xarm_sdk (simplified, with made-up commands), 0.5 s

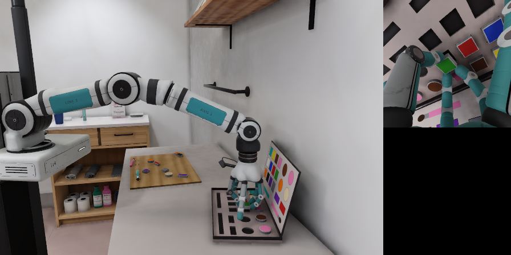R 789 31 36, 0 0 -100, 100 6 0, 27, tips 0 -22 146, 103 -34 137, 13 17 146, -13 18 146, -103 -33 138. Base. Camera 717 -851 474, -12 97 -20, 99 12 -2
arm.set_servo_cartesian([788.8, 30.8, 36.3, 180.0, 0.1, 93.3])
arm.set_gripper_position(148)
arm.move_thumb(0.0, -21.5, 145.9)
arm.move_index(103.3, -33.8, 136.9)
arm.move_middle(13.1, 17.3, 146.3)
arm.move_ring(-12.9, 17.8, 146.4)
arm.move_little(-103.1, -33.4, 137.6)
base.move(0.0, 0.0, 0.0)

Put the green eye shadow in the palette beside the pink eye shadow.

arm.set_servo_cartesian([788.4, 30.0, 26.0, 180.0, 0.1, 92.6])
arm.set_gripper_position(68)
arm.move_thumb(0.0, -18.8, 144.6)
arm.move_index(103.9, -33.7, 136.2)
arm.move_middle(11.8, 15.6, 145.5)
arm.move_ring(-12.3, 16.3, 145.9)
arm.move_little(-107.3, -34.7, 133.4)
